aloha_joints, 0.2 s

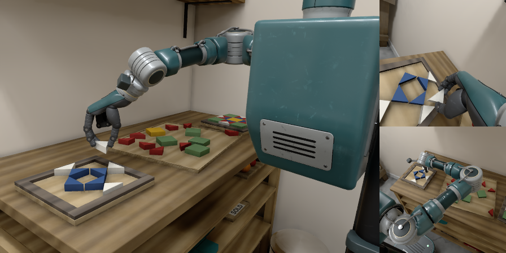R joints 98 20 -102 108 58 -59 67, 511 118 96, 3 1 -100, 84 55 4, 25, tips 15 27 124, 24 68 126, 6 66 125, -10 41 61, -21 40 55. Torso joints 647. Base. Camera -108 494 330, 64 -73 -26, -74 -67 5
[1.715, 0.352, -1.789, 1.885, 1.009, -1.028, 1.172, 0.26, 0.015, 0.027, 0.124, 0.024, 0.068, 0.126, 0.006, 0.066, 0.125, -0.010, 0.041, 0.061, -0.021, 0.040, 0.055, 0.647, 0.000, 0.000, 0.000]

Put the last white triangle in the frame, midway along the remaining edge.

[1.682, 0.194, -1.761, 1.806, 0.991, -1.066, 1.210, 0.11, 0.016, 0.033, 0.123, 0.023, 0.063, 0.125, 0.006, 0.064, 0.125, -0.010, 0.041, 0.061, -0.021, 0.040, 0.055, 0.647, 0.000, 0.000, 0.000]
